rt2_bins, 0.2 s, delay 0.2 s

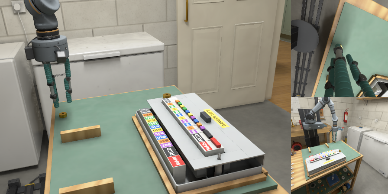R 364 280 77, 0 0 -100, 46 89 0, 38. Base. Camera 435 -584 428, 22 89 -40, 96 -26 -5

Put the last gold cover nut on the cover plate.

0 128 128 128 128 128 128 180 128 128 128
